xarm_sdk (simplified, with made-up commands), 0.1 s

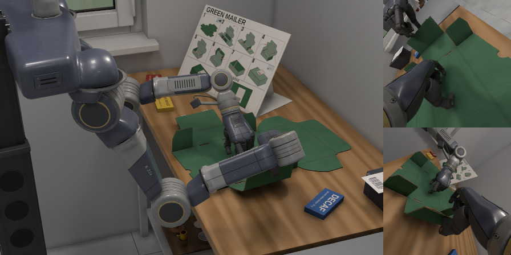R 533 -190 899, 27 29 -92, 17 92 34, 28, tips 16 17 107, 16 76 107, 6 44 74, -10 40 66, -21 39 59. L 523 -15 809, 1 -1 -100, -2 100 -1, 38, tips 14 -11 115, 15 -84 116, 6 -44 74, -10 -40 66, -21 -39 60. Base. Camera -191 -1319 1769, 35 79 -50, 91 -41 0
right.set_servo_cartesian([532.5, -189.5, 899.2, 159.5, 11.4, 165.2])
right.set_gripper_position(249)
right.move_thumb(16.0, 16.7, 106.7)
right.move_index(16.2, 76.0, 107.3)
right.move_middle(5.9, 43.5, 74.1)
right.move_ring(-10.0, 39.8, 65.7)
right.move_little(-21.2, 39.2, 59.3)
left.set_servo_cartesian([523.2, -15.3, 808.8, -179.6, 0.7, -178.9])
left.set_gripper_position(334)
left.move_thumb(14.3, -10.9, 115.0)
left.move_index(15.0, -83.7, 116.5)
left.move_middle(6.1, -43.6, 74.1)
left.move_ring(-10.2, -40.1, 65.9)
left.move_little(-21.2, -39.2, 60.0)
base.move(0.0, 0.0, 0.0)

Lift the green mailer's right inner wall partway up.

right.set_servo_cartesian([532.9, -157.8, 915.6, 160.9, 13.1, 165.0])
right.set_gripper_position(245)
right.move_thumb(16.4, 16.9, 106.6)
right.move_index(16.3, 76.0, 107.6)
right.move_ring(-10.1, 40.0, 65.4)
right.move_little(-21.0, 39.0, 59.0)
left.set_servo_cartesian([522.4, -14.5, 795.8, -180.0, 0.2, -178.8])
left.set_gripper_position(301)
left.move_thumb(15.4, -15.0, 116.0)
left.move_index(14.2, -84.7, 117.5)
left.move_middle(6.1, -43.5, 74.1)
left.move_ring(-10.2, -40.2, 65.8)
left.move_little(-20.9, -39.2, 59.9)
